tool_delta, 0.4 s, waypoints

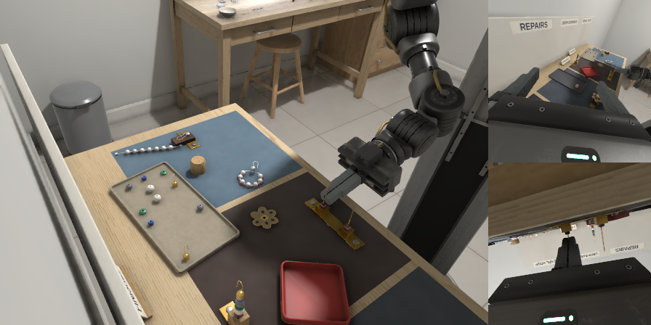R 174 467 462, -79 31 -53, 56 0 -83, 1. L 359 293 14, -88 24 41, 43 7 90, 110. Base. Camera 507, 3 65 76, 100 -4 0

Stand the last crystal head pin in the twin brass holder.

R500500500500500500518 L499500501 B500500500
